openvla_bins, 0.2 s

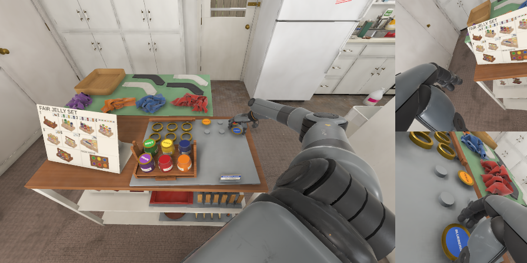R 242 -10 924, -1 68 73, -80 -45 41, 73, tips 16 2 124, 28 91 125, 6 91 125, -13 40 67. L -554 186 165, 0 69 72, 57 59 -57, 96, tips 17 13 122, 29 -106 123, 6 -107 125, -18 -107 121. Base. Head -35 46. Camera 692, 0 -69 -72

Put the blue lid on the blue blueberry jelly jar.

128 128 128 128 128 128 158 129 136 128 128 124 128 128 124 128 128 128 128 128 128 128 128 128 128 255 128 128 128 128 128 128 128 128 128 128 128 128 128 128 128 128 128
